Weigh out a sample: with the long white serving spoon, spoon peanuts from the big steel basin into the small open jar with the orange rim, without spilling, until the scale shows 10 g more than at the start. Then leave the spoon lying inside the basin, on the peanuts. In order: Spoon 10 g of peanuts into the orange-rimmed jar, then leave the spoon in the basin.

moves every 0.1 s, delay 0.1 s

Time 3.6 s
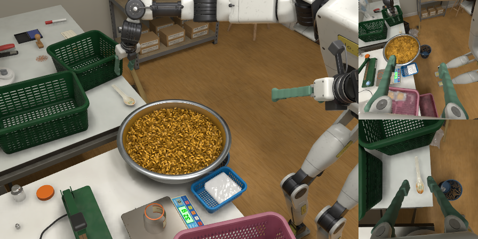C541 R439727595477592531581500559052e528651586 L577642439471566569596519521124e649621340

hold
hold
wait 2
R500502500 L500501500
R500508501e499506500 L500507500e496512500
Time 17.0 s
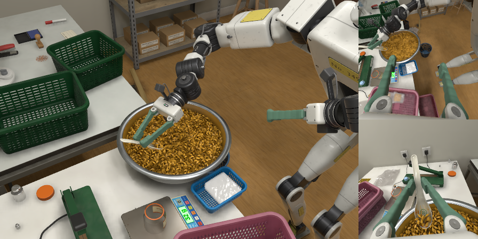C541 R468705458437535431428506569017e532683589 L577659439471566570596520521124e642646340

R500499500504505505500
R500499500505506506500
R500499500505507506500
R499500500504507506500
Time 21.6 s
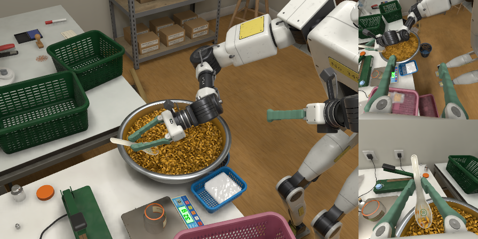C541 R462706457410534474466479591017e528694560 L577659439471566570596520521124e642646340

R489509500494510487500
R490506494493509489500
R493506484494506491500
R496504473495503493500
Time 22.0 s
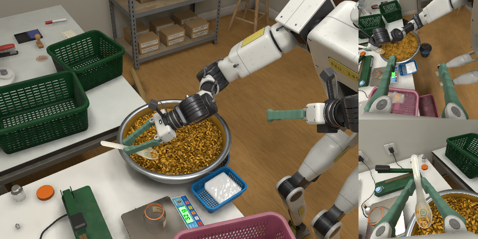C541 R457710457415550483476493597017e535706548 L577659439471566570596520521124e642646340

R498502464496501494500
R498502459496500495500
R499502458496499496500
R499503460496499496500
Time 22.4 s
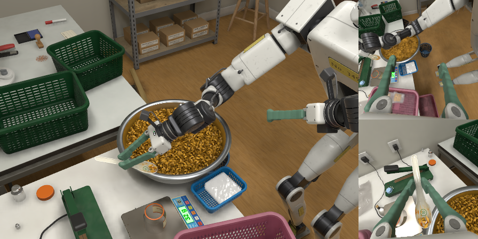C541 R456712440421558481479502598017e538707530 L577659439471566570596520521124e642646340

R498502463496499497500
R498504466e508493470
R497504469498499501500e507492473
R496505472
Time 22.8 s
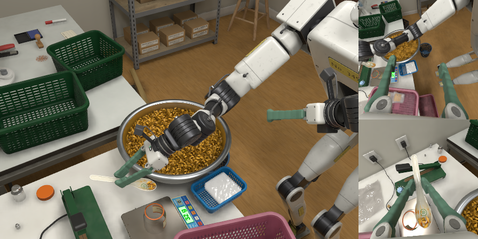C541 R455714426423560478478507597017e541704515 L577659439471566570596520521124e642646340

R496504474
R497504476500499502500
R497504478
R498503484499500501500
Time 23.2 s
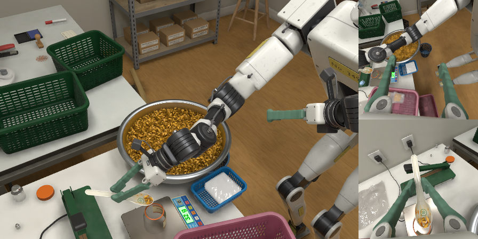C541 R453716413422559478477507597017e543699505 L577659439471566570596520521124e642646340

R499501490
R499501496
hold
hold
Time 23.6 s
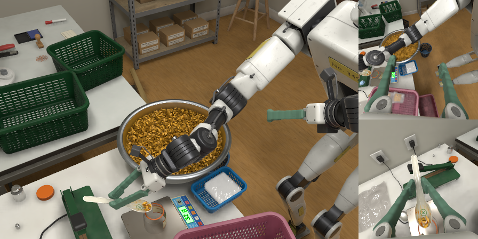C541 R453717409422558477477508597017e545696500 L577659439471566570596520521124e642646340

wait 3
Re495498504
Re490494508
Re488492510
Re489492509
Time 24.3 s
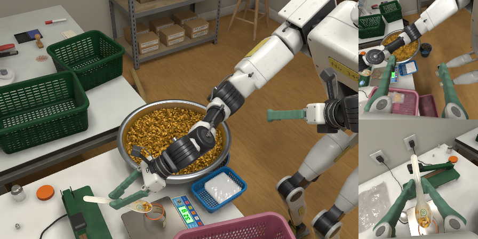C541 R452717409421557478478508597017e543695502 L577659439471566570596520521124e642646340

Re490492508
Re490490507
Re490489505
Re491489504
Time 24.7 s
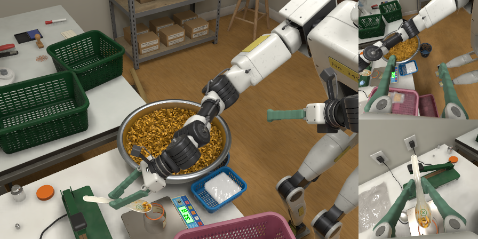C541 R453717409421557477478508597017e538691506 L577659439471566570596520521124e642646340

Re491488503
Re492486502
Re493486500
Re493484500
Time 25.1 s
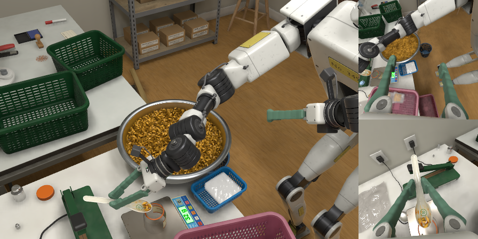C541 R452717409421557477478508597017e534686507 L577659439471566570596520521124e642646340

Re493483499
Re493482498
Re496487497
R500500500
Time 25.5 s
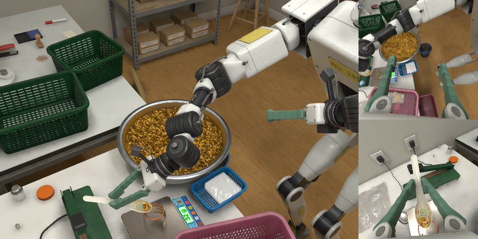C541 R452717409421557477477508597017e531679507 L577659439471566570596520521124e642646340

hold
hold
R503502501500500501500
R505502502500500502500
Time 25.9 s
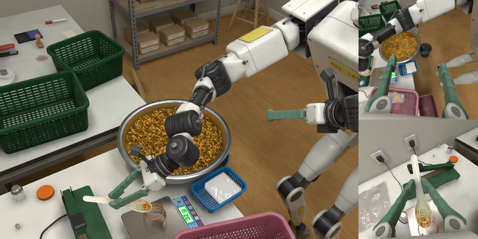C541 R453717409422558477477508597017e530677507 L577659439471566570596520521124e642646340

R508500502500500505500
R510498503499500508500
R511495503498500512500
R511491502497500515500
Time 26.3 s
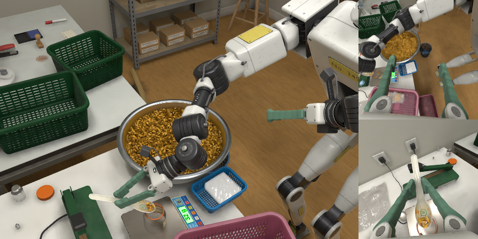C541 R456717410417550476477507597017e529679511 L577659439471566570596520521124e642646340

R511489502496500517500
R512490502496500517500
R513491503497500517500
R514491503497500518500
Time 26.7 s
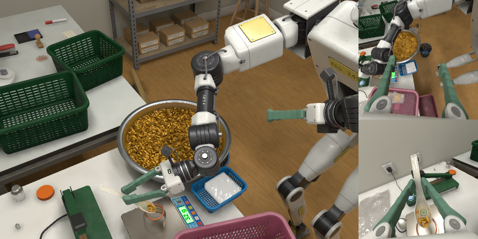C541 R461713411408529474475506597017e526673514 L577659439471566570596520521124e642646340

R514492503497500518500
R514492503497500517500
R515493503497501516500
R515493504497501515500
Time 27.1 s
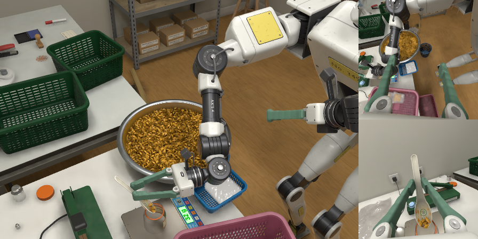C541 R467709412404503473473504596017e526662507 L577659439471566570596520521124e642646340

R515494504497501515500
R514494503497501515500
R513496502497501513500
R510497502498500510500
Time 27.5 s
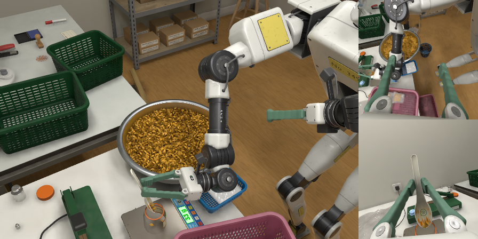C541 R474706414406477474472502596017e532659496 L577659439471566570596520521124e642646340

R507499502499500506500
R503499501
R499497499
R495494499500500497500
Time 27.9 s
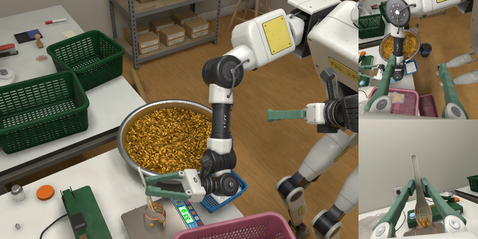C541 R477705415408469474472502596017e535660491 L577659439471566570596520521124e642646340

R489489500501500493500
R485485502503499489500
R483487509504496487500
R485491517503493486500
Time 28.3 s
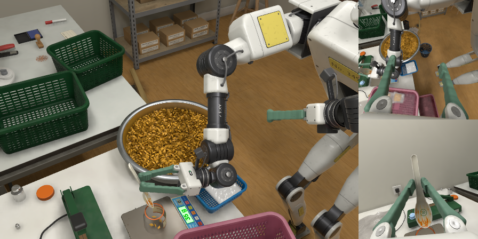C541 R473701415406479474473502596017e531655498 L577659439471566570596520521124e642646340

R488497526503490487500
R491502533504489487500
R493507536505488487500
R495508535506488487500e487475558
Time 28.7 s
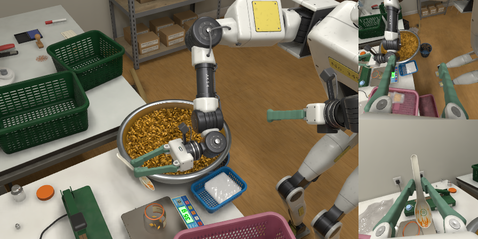C541 R467699425408500461461504592017e521643519 L577659439471566570596520521124e642646340

R496509535506488487500e492485565
R497510535506488487500e494496571
R498510535507488488500e498504573
R500509533507488489500e504507570
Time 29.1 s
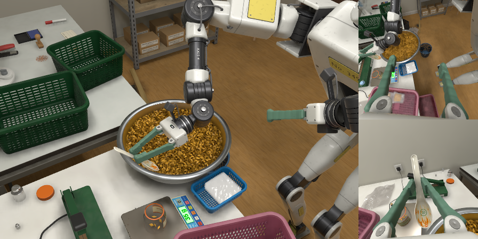C541 R466703440418521447446505584017e516636546 L577659439471566570596520521124e642646340

R501510531507488490500e508509564
R502509528507489491500e510510554
R502508521505492493500e508506537
R500505513504495495500e506504519
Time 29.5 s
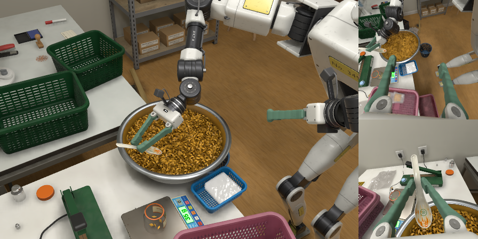C541 R467706454432538437434506575017e519640573 L577659439471566570596520521124e642646340

R500503506
hold
hold
hold
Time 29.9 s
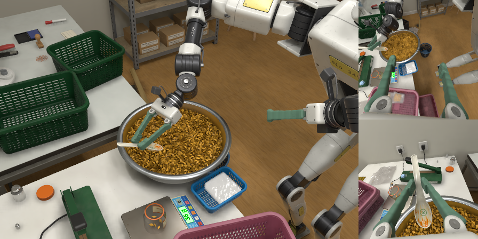C541 R467708458437543435431506572017e521641579 L577659439471566570596520521124e642646340

hold
R500499500
hold
R500499500
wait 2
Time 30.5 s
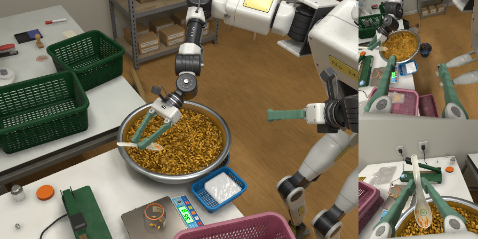C541 R467708457437543435431506572017e521641579 L577659439471566570596520521124e643646340

hold
R500501505499498501500
R500503512498496502500
R500505522496494503500
R499506531494491505500e517524540
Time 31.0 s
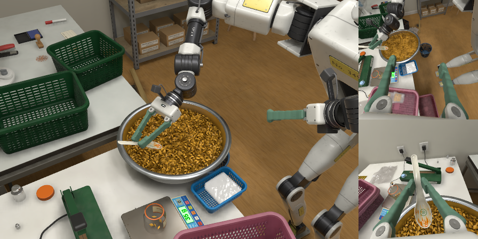C541 R467708461439541432428506569017e522642582 L577659439471566570596520521124e643646340

R499507538492489507500
R499508542491488507500
R501512540490489507500
R503515534490491507500
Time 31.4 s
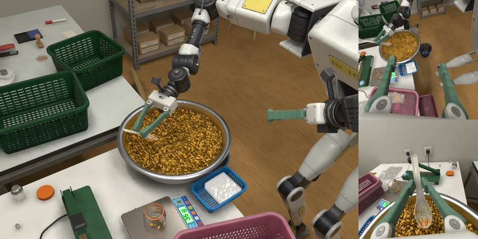C541 R466712477447527420418506556017e530651599 L577659439471566570596520521124e643646340

R504518525492495506500e509521510
R505519518494498504500
R507518513498499501500
R507516510501500499500
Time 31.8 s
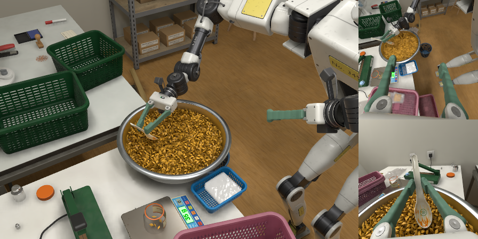C541 R468720488451515414414505550017e535659605 L577659439471566570596520521124e642646340

R506515509503500498500
R505515509505500497500
R504516506508500495500
R503516503510500494500
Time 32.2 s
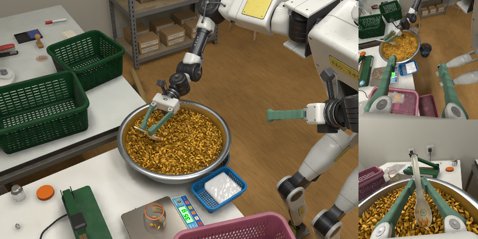C541 R471726492452522415414505550017e536659607 L577659439471566570596520521124e642646340

R501516500512500492500
R499516499514500490500
R499516499516500490500
R500516500516500490500
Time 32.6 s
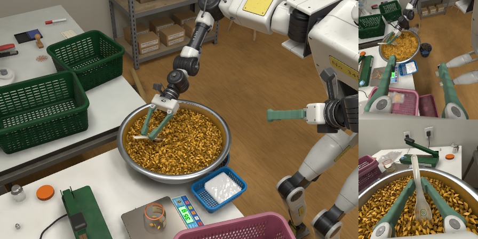C541 R471733492456542421414507551017e536656607 L577659439471566570596520521124e642646340

R501515502516500489500
R501513503516500490500e488484484
R502509504515500491500e488483483
R503504504513500492500
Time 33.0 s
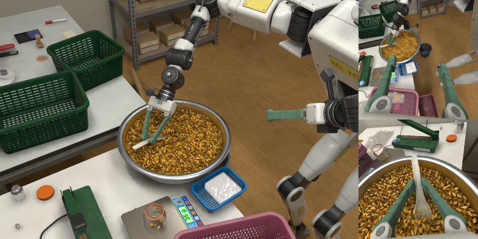C541 R472738492463563431415507553017e532650603 L577659439471566570596520521124e642646340

R503497503510500493500
R501490500507501495500
R498484494503503498500
R496480487498504501500
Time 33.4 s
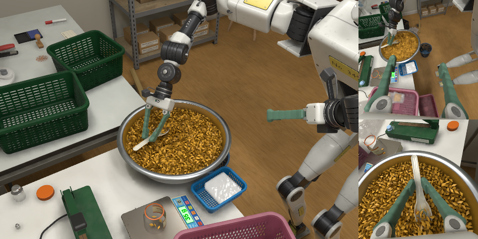C541 R472737493469576442417508555017e529644598 L577659439471566570596520521124e642646340

R494477480494506505500
R493476476492508507500
R492475473491509508500
R493476473490509508500
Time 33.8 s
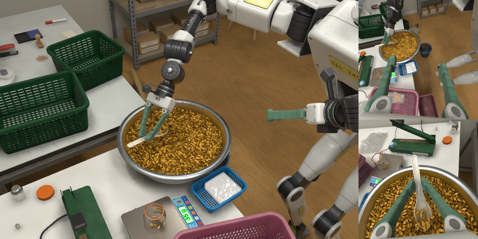C541 R470727484458568440422507562017e528643596 L577659439471566570596520521124e642646340

R494475473490509509500e495503490
R494476474491510509500e493502488
R495476475491510510500e492503484
R497477475492509510500
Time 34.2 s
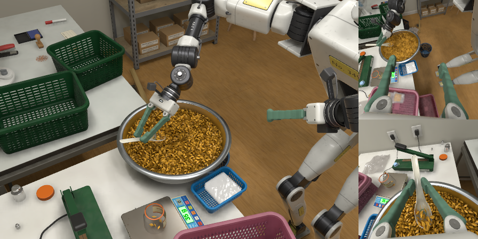C541 R467716473441553439431507572017e526644592 L577659439471566570596520521124e642646340

R498478477492508509500
R498481480493507508500
R499486485495506507500
R500492490497504505500
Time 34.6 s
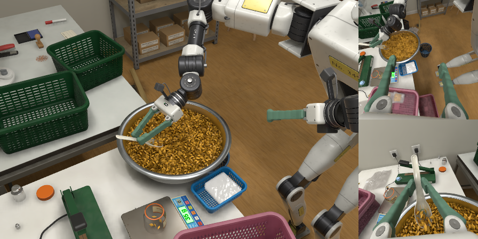C541 R466708464430540441438507578017e522647584 L577659439471566570596520521124e642646340

R500496496
hold
hold
R500500500500500501500
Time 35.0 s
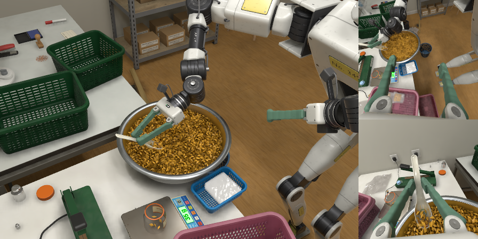C541 R466705461426535443441506580017e521648581 L577659439471566570596520521124e642646340

hold
hold
hold
hold
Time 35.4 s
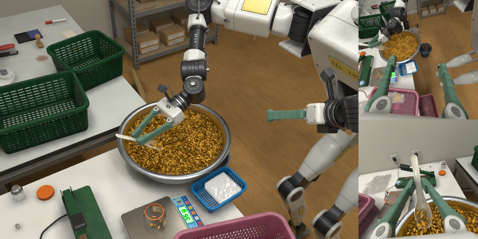C541 R466706461426534443441506580017e521648581 L577659439471566570596520521124e642646340

hold
hold
hold
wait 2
R500500500498499499500
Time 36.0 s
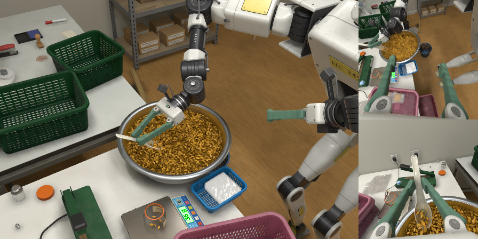C541 R466705461426534443441506580017e521648581 L577659439471566570596520521124e642646340

R500499500496497498500
R500499500494494498500
R500499500493493497500
R500499500493493497500
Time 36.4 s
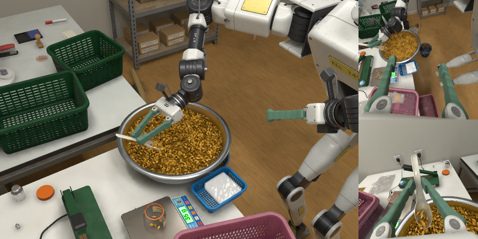C541 R466705461429533438437511577017e522649583 L577659439471566570596520521124e642646340

R501499499493493498500
R500499500494494499500
R500499500496496499500
hold
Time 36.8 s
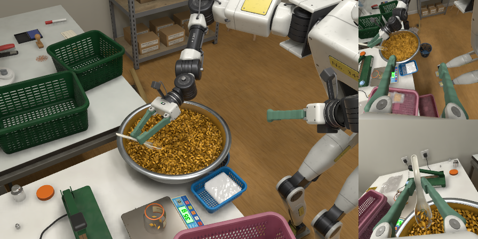C541 R466705461437528427430521569017e524651588 L577659439471566570596520521124e642646340

R500500500499500500500
R500500500
hold
hold
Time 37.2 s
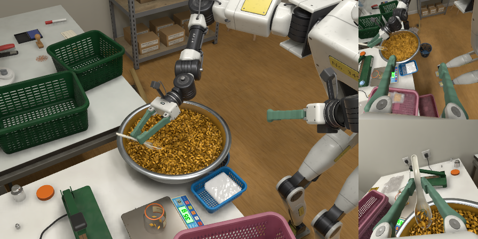C541 R466705461438527427430522568017e525652588 L577659439471566570596520521124e642646340

hold
hold
hold
R500501500
hold
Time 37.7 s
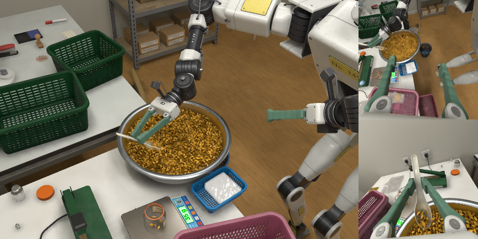C541 R466705461438527427430522568017e525652588 L577659439471566570596520521124e642646340

hold
hold
R501500500499498499500
R501499500497496498500e501498502
R500499501494494497500
